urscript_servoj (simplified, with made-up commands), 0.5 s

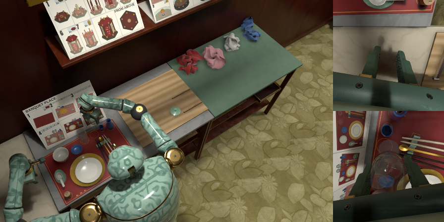R joints 118 4 -89 55 -122 121 -106, 620 -27 181, 1 0 -100, -90 -44 -1, 54. L joints 116 71 -79 105 155 -142 -14, 472 391 194, -1 0 -100, -96 26 1, 29. Torso joints 197. Base. Camera -292 161 1627, 41 -34 -84, -60 -80 3
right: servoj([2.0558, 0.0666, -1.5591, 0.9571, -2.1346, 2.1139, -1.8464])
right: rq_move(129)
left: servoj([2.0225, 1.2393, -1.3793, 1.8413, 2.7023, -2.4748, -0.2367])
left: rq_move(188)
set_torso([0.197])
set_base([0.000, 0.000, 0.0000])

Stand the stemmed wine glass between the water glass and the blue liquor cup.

right: servoj([1.9279, 0.0003, -1.5649, 0.9037, -2.1584, 1.9735, -1.7687])
right: rq_move(159)
left: servoj([2.0217, 1.2402, -1.3786, 1.8413, 2.7023, -2.4737, -0.2382])
set_base([0.000, 0.000, 0.0001])
